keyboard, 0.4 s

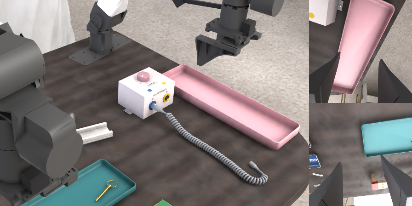R -186 518 489, -1 100 5, 64 -3 77, 75. L 162 523 963, -1 100 -1, 59 1 81, 75. Camera 635, 4 57 82, 100 -7 0

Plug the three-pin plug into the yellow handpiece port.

L> a16 f3 s13 e1 x24
